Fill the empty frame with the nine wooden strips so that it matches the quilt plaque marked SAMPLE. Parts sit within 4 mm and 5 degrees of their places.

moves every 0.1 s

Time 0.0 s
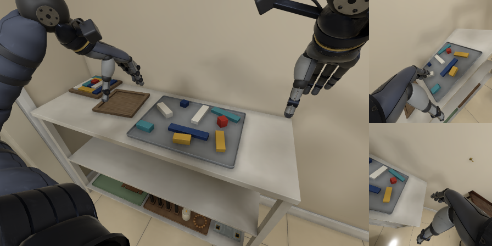C539 R562545330500600500561500580096t515488623i521606624m504606625r487607622l472604602e603519255 L462556361500600500439500420096t515512623i521394624m504394625r487393622l472396602e393561314

hold
B500500503
B500500510
B500500520
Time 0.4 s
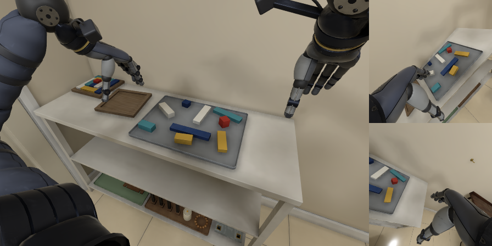C539 R562545330500600500561500580096t515488623i521606624m504606625r487607622l472604602e603519254 L462556361500600500439500420096t515512623i521394624m504394625r487393622l472396602e394561315

L499500500 B500500530
L498500500 B500500539
R498500500 B500500547
B500500554
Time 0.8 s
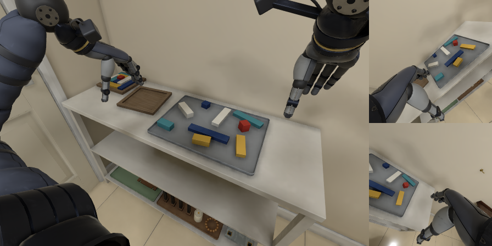C539 R561545330500600500561500580096t515488623i521606624m504606625r487607622l472604602e603519253 L462556361500600500439500420096t515512623i521394624m504394625r487393622l472396602e395561316

L499500499 B500500561
B500500567
R499499500 B500500572
B500500576
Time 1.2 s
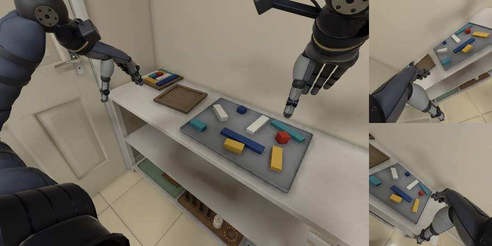C539 R561545330500600500561500580096t515488623i521606624m504606625r487607622l472604602e604519252 L461556360500600500439500420096t515512623i521394624m504394625r487393622l472396602e396561317

B500500578
R500500500 B500500579
B500500580
B500500579
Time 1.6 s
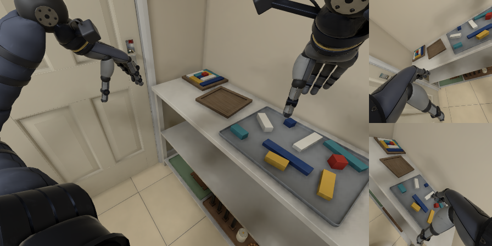C539 R561545330500600500561500580096t515488623i521606624m504606625r487607622l472604602e603519252 L461556360500600500439500420096t515512623i521394624m504394625r487393622l472396602e396561317

B500500576
B500500573
B500500568
B500500562
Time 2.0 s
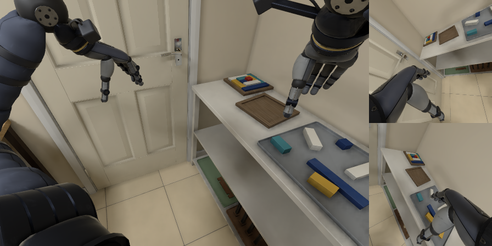C539 R561545330500600500561500580096t515488623i521606624m504606625r487607622l472604602e603519253 L461556360500600500439500420096t515512623i521394624m504394625r487393622l472396602e396561316

R501500499 B500500555
B500500548
B500500540
R501500499 B500500531
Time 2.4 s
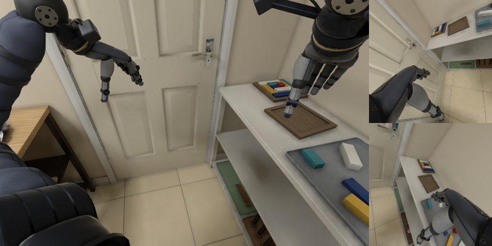C539 R561545330500600500561500580096t515488623i521606624m504606625r487607622l472604602e603519254 L461556360500600500439500420096t515512623i521394624m504394625r487393622l472396602e395561315

L501499500 B500500521
L502499500 B500500511
R502500499 B501500502
L502500500 B504500491
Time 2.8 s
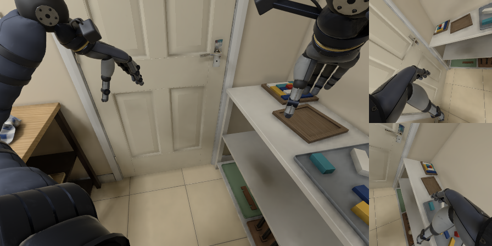C539 R562545330500600500561500580096t515488623i521606624m504606625r487607622l472604602e603519256 L462556361500600500439500420096t515512623i521394624m504394625r487393622l472396602e393561314

B509500479
B514500468
R503501501 B519499458
L503500501 B523499448
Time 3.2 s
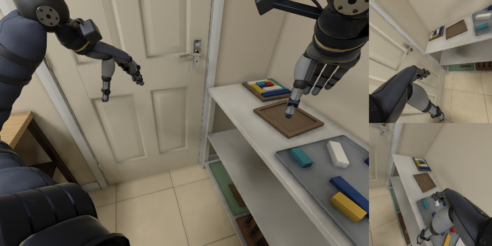C539 R562545330500600500561500580096t515488623i521606624m504606625r487607622l472604602e602519256 L462556361500600500439500420096t515512623i521394624m504394625r487393622l472396602e391561311

B527499441
R502500499 B530498435
L501500500 B532498429
L502500500 B534498426
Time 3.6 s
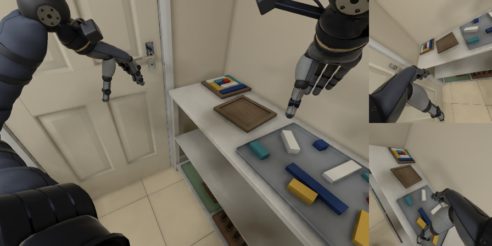C539 R562545329500600500561500580096t515488623i521606624m504606625r487607622l472604602e601519256 L462556361500600500439500420096t515512623i521394624m504394625r487393622l472396602e390560310

B535497424
B535497422
B535497425
B534498428
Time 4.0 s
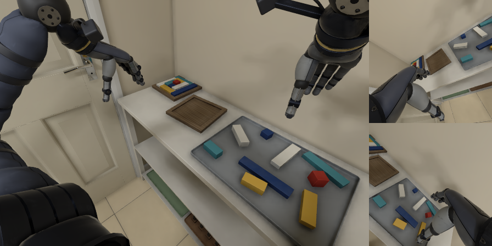C539 R562545329500600500561500580096t515488623i521606624m504606625r487607622l472604602e601519256 L462556361500600500439500421096t515512623i521394624m504394625r487393622l472396602e390560310

B532498432
B529498436
B525498443
B522498453
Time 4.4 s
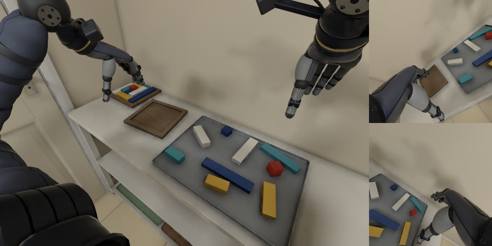C539 R562546329500600500561500580096t515488623i521606624m504606625r487607622l472604602e601519256 L462556361500600500439500420096t515512623i521394624m504394625r487393622l472396602e391560311

L498499498 B518499463
R498499500 B513499473
B508499482
hold
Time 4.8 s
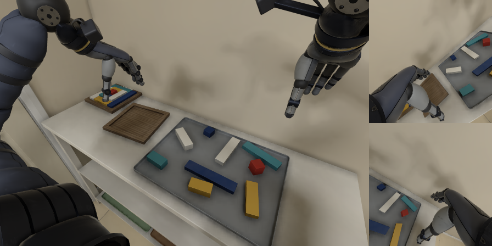C539 R562545330500600500561500580096t515488623i521606624m504606625r487607622l472604602e603519255 L462556361500600500439500420096t515512623i521394624m504394625r487393622l472396602e393560314

R498499499 L498499498
hold
hold
hold
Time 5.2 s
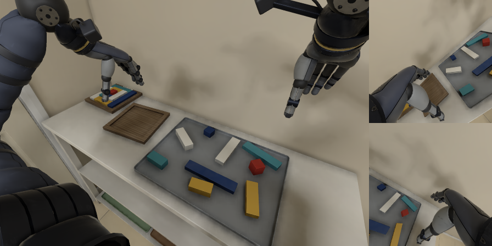C539 R562545330500600500561500580096t515488623i521606624m504606625r487607622l472604602e603519255 L462556360500600500439500420096t515512623i521394624m504394625r487393622l472396602e394561314

hold
hold
hold
hold
hold
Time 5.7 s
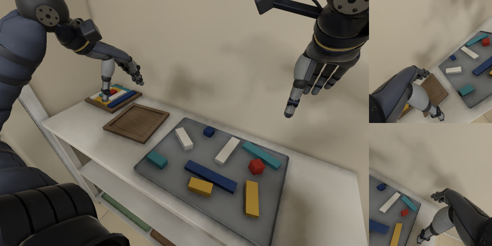C539 R562545330500600500561500580096t515488623i521606624m504606625r487607622l472604602e603519255 L462556360500600500439500420096t515512623i521394624m504394625r487393622l472396602e394561314

B500500500
R500497500e500497500 L500497500e500497500
R500491500e500491500 L500491500e500491500
R500485499e500485500 L500485499e500485500
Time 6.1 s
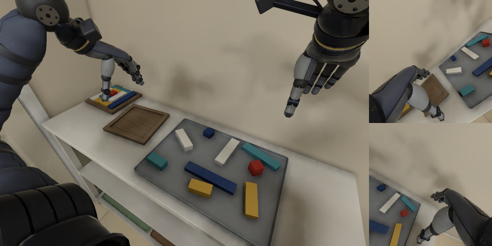C539 R562545330500600500561500580096t515488623i521606624m504606625r487607622l472604602e603520255 L462556361500600500439500420096t515512623i521394624m504394625r487393622l472396602e394561314

R500480499e500481500 L500480499e500481500
R500475499e499478500 L500476499e501478502
R500474500e498477500 L500475500e501477502
R500478500e499479500 L500477500e501478501
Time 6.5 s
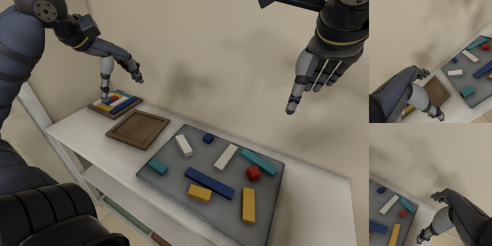C539 R562543330500600500561500580096t515488623i521606624m504606625r487607622l472604602e602519255 L462554360500600500439500420096t515512623i521394624m504394625r487393622l472396602e394561315

R500480500e500480500 L500480500e500480500
R500480500e500480500 L500480500e500480500
R500481500e501481500 L500481500e500481500
R500480499e500479500 L500479500e500479500
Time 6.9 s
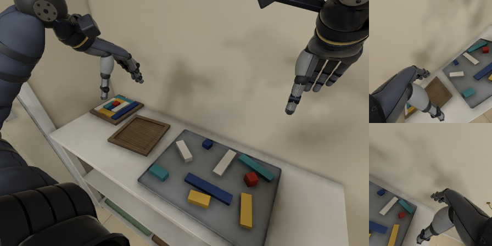C539 R562544330500600500561500580096t515488623i521606624m504606625r487607622l472604602e602519255 L462555361500600500439500420096t515512623i521394624m504394625r487393622l472396602e394561315

R500479499e500479499 L500479500e500479500
R500480500e500481500 L501481499e500481500
R501481500e500481500 L501481499e500481500
R501482500e501481500 L500481500e500481500
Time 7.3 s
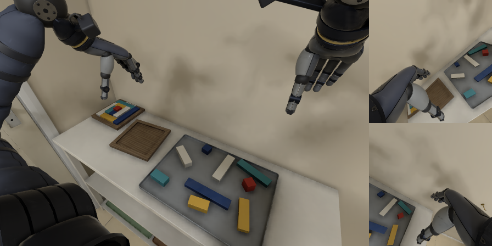C539 R562543330500600500561500580096t515488623i521606624m504606625r487607622l472604602e602519255 L462554360500600500439500420096t515512623i521394624m504394625r487393622l472396602e394561315

R500480500e500480500 L500480500e500480500
R500480500e500480500 L500480500e500480499
R500480499e500480500 L500480500e500480500
R500482499e501481500 L500482500e500481499
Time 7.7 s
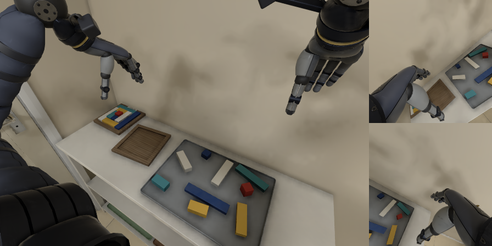C539 R562544330500600500561500580096t515488623i521606624m504606625r487607622l472604602e602519255 L462555361500600500439500420096t515512623i521394624m504394625r487393622l472396602e394561315

R500486500e502483501 L500486499e498483497
R500492500e501490501 L500492499e499490497
Re500497500
hold
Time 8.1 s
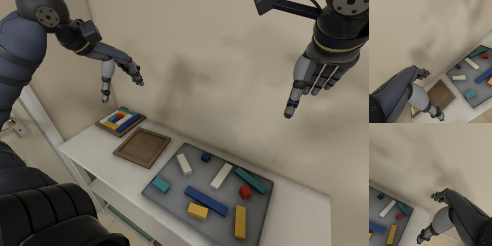C539 R562545330500600500561500580096t515488623i521606624m504606625r487607622l472604602e603519255 L462556360500600500439500420096t515512623i521394624m504394625r487393622l472396602e393561314

hold
hold
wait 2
Li501500500r500507501l500501500
Li502500500m501500500r500533498l502518507
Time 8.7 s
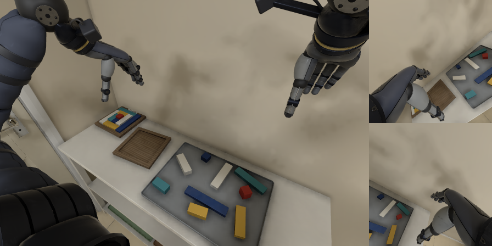C539 R562545330500600500561500580096t515488623i521606624m504606625r487607622l472604602e603519255 L462556360500600500439500420096t515512623i521394624m504394625r487395622l472396602e393561314

Lm502500500r502561474l505549500
Li502500500r502553453l507562474
Lr504528453l505541454
Lr502506474l503514463
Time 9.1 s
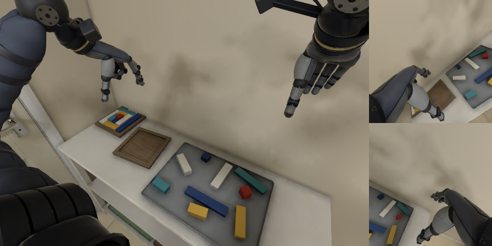C539 R562545330500600500561500580096t515488623i521606624m504606625r487607622l472604602e603519255 L462556360500600500439500420096t515512623i524395624m506394625r490459578l478462579e393561314

Lr500501492
Lr500500495l501499493
L500500500l500499496
L499501501r500500498l500500498
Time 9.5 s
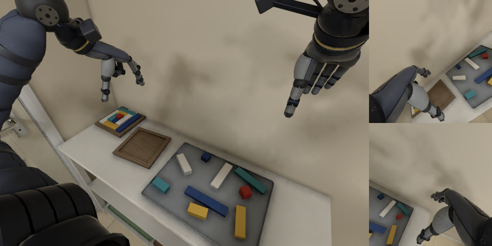C539 R562545330500600500561500580096t515488623i521606624m504606625r487607622l472604602e603519255 L462556360500600500439500420096t515512623i524395624m506394625r490460567l479461560e393561314

L498503504500498499500r500500499l500500499
L496506506499497498500
L494509509499496498500
R500500500 L493512512498494497500e500511497
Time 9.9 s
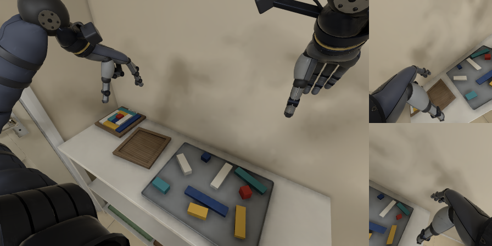C539 R562545330500600500561500580096t515488623i521606624m504606625r487607622l472604602e603519255 L460559363502600499443501418096t515512623i524395624m506394625r490460566l479461560e393563313

L492516513498493497500e501516497
L491519515498493496500e500518495
L491524517497492496500e500520494
L491528518497492496500e502522495
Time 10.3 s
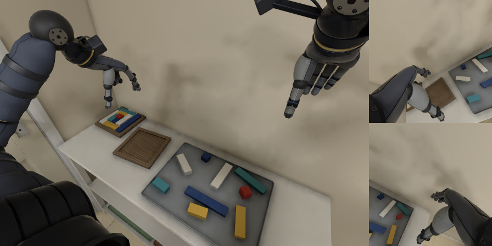C539 R562545330500600500561500580096t515488623i521606624m504606625r487607622l472604602e603519255 L457568370508600495452500412096t515512623i524395624m506394625r490460566l479461560e393570311

L493532518497492495500e504525495
L496538518496492495500e507528496
L500542518496493495500e510529497
L506545517496493495500e513531498
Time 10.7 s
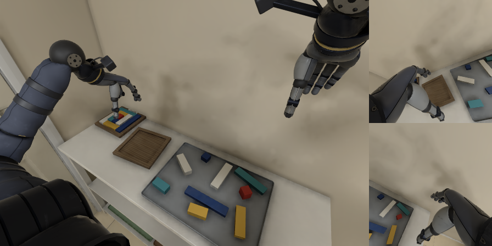C539 R562545330500600500561500580096t515488623i521606624m504606625r487607622l472604602e603519255 L455584378517598491463497407096t515512623i524395624m506394625r490460566l479461560e396582310

L512549516496494496500e516532500
L519551514496496496500e520532501
L527552512496497497500e524532503
L536551509496499497500e527532505
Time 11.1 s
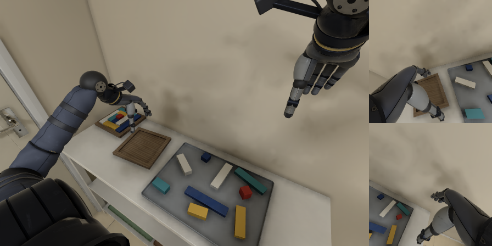C539 R562545330500600500561500580096t515488623i521606624m504606625r487607622l472604602e603519255 L463606384523596485469492405096t515512623i524395624m506394625r490460566l479461560e405596310

L544550506496501498500e531531506
L552548502496502498500e535528507
L559545498497504499500e537525508
L564540494498505500500e539523510
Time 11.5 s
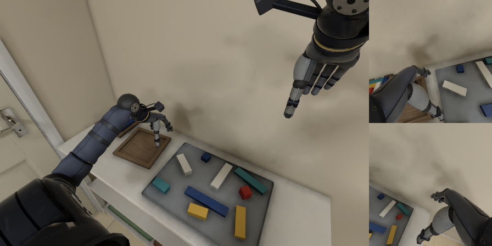C539 R562545330500600500561500580096t515488623i521606624m504606625r487607622l472604602e603519255 L486628385525594477465487407096t515512623i524395624m506394625r490460566l479461560e420608314

L568534491499507501500
L570528488500508502500
L571522485501509502500
L571516482503510502500e543506511
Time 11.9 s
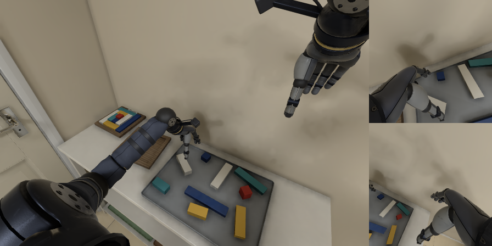C539 R562545330500600500561500580096t515488623i521606624m504606625r487607622l472604602e603519255 L516641380519595474454485412096t515512623i524395624m506394625r490460566l479461560e439615319

L569510481505511502500e540501512
L565506480506511503500e540499511
L560502479507511503500e539498509
L555499480508510503500e535495508
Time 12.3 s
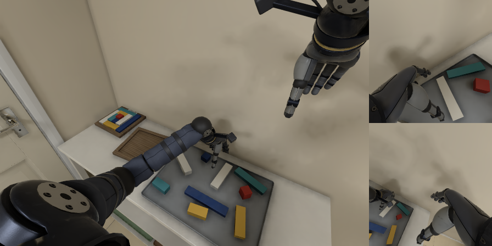C539 R562545330500600500561500580096t515488623i521606624m504606625r487607622l472604602e603519255 L545644371510597479440489420096t515512623i524395624m506394625r490460566l479461560e457615324

L550497481509510502500e532494507
L544495482509509502500e529493506
L538494483508508502500e526493505
L532493486508507502500e523493504
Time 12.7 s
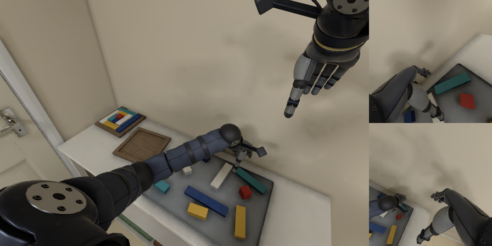C539 R562545330500600500561500580096t515488623i521606624m504606625r487607622l472604602e603519255 L565642364504600491430496429096t515512623i524395624m506394625r490460566l479461560e471611327

L526494488507506501500e519493503
L521495490506505501500e515494502
L515496493504504501500e511495502
L510498495503502500500e507497501
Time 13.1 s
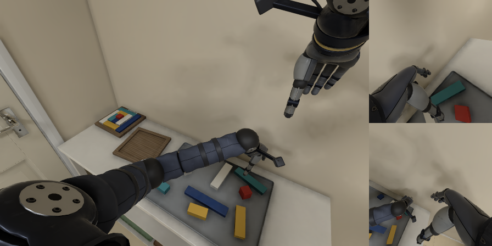C539 R562545330500600500561500580096t515488623i521606624m504606625r487607622l472604602e603519255 L574640360501600500425501434096t515512623i524395624m506394625r490460566l479461560e478609328

L505499498502501500500
R500500500
hold
hold
L500510499t500494501i500510501m500507500
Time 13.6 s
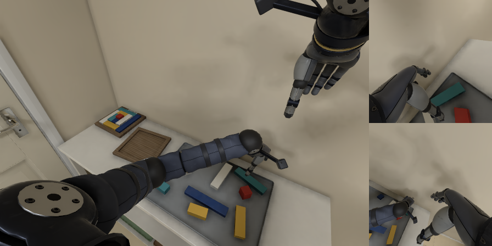C539 R562545330500600500561500580096t515488623i521606624m504606625r487607622l472604602e603519255 L576640359501600501424502435096t515512623i524395624m506394625r490460566l479461560e479608328

L500522499t500488501i500515501m500512500
L500532500t500488501i500513500m500512500
L500536501t500487500i500511500m500512500
L500532499t500488500i500512500m500512500
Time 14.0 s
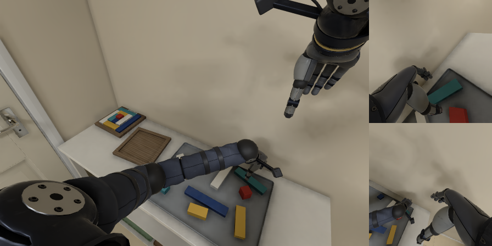C539 R562545330500600500561500580096t515488623i521606624m504606625r487607622l472604602e603519255 L576653359501600501424501435073t515498624i524412625m506408625r490460566l479461560e478612325

L499522500t500487500i500511500m500512500
L499511500t500495500i500505500m500506500
Lt500496500i500502500m500505500
L500500500t500497500m500504500
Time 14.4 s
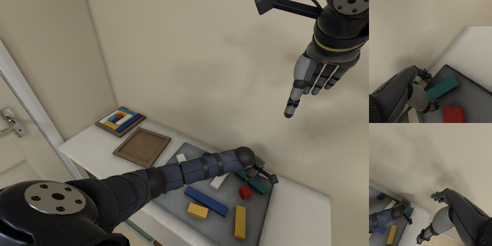C539 R562545330500600500561500580096t515488623i521606624m504606625r487607622l472604602e603519255 L575659359501600501424502435052t515488624i524421625m506419625r490460566l479461560e478614323

Lt500498500i500502500m500502500
Lt501488498i499507499m500506498r500499498l500500498
Lt500496500i500502500m500502500r500499500l501500500
Lt500501500i500498500m500499500l500500501
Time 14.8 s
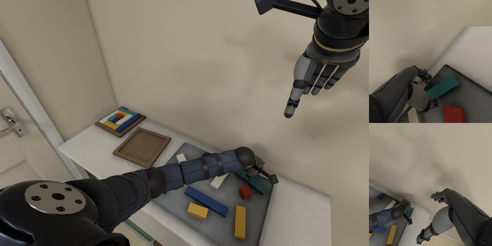C539 R562545330500600500561500580096t515488623i521606624m504606625r487607622l472604602e603519255 L575659359501600501424502435039t516479624i523426625m506425624r490460565l479461559e478614323

Lr500500501l500500501
hold
hold
hold
L498506501
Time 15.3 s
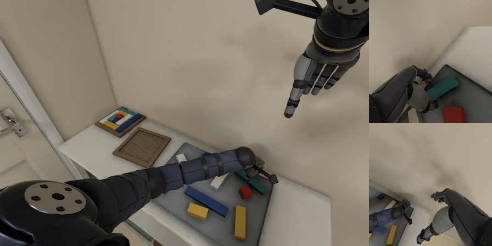C539 R562545330500600500561500580096t515488623i521606624m504606625r487607622l472604602e603519255 L575659359501600501424502435047t515484624i524422625m506422625r490460566l479461560e478614323

L497512501
L497515501
L499515500
L500512500
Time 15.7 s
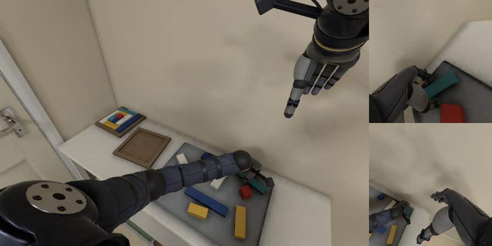C539 R562545330500600500561500580096t515488623i521606624m504606625r487607622l472604602e603519255 L574665360501600501424502435047t515484624i524422625m506422625r490460566l479461560e478615322

L500508499
hold
hold
hold
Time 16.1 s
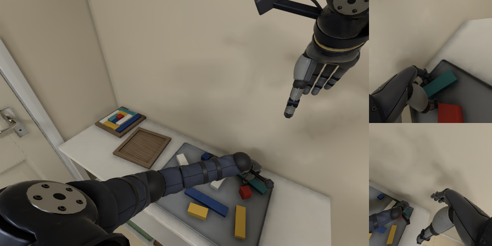C539 R562545330500600500561500580096t515488623i521606624m504606625r487607622l472604602e603519256 L575666360501600501424502435047t515484624i524422625m506422625r490460566l479461560e478615322

L500499500t500499500i500502500m500502500
L499495500t501495500r500500499
Lt501491500i500504500m500503500r500500497l500500497
L500497500t501488498i499505499m500505499l501500497
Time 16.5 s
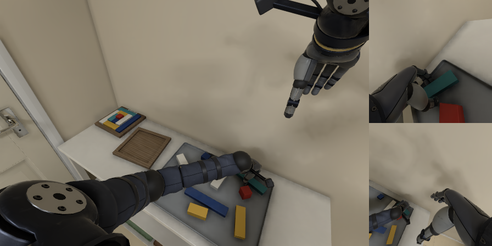C539 R562545330500600500561500580096t515488623i521606624m504606625r487607622l472604602e603519255 L574665360501600501424502435037t516477624i524426625m506425625r490460564l479461558e477615322

Lt500499500i500503500m500502500r500500501l500500501
Lt499504501i500506501m500509501
Lt500500501i501500500m500500501
Lt500494499i500501499m500500499r500500499l500500499
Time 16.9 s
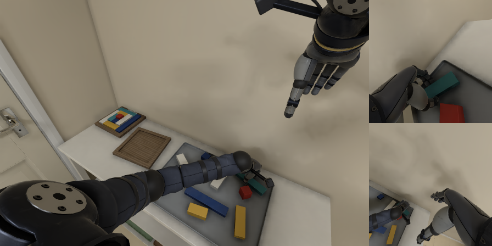C539 R562545330500600500561500580096t515488623i521606624m504606625r487607622l472604602e603519255 L574665360501600501424502435034t515478624i524429625m506429626r490460566l478461560e477615322

Lt501487498i499502499m500500499r500500497l501500497
Lt500490498m500503499
Lt500491498i499506499m500506498r500500497l501499497
Li500508499m500507498r500500497
Li500507499l500500498
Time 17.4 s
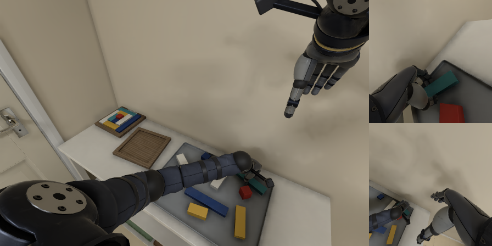C539 R562545330500600500561500580096t515488623i521606624m504606625r487607622l472604602e603519255 L574665360501600501424502435031t515475624i523429625m506428625r490460561l479460555e477615322

Lm500505499r500500497l500500498
hold
Lt501490498i499505499r500499497l500499498
L500498500
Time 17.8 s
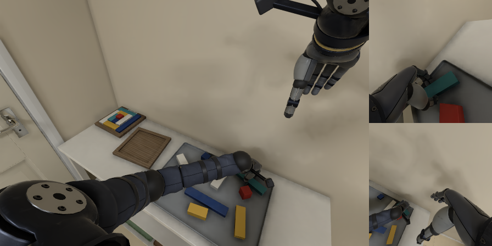C539 R562545330500600500561500580096t515488623i521606624m504606625r487607622l472604602e603519255 L574665360501600501424502435031t515475624i524429625m506429625r491459558l479460553e477615322

L500489500
L497478501r499499499l500499498
L486470504500499500500
L473468507500497500500e475493513
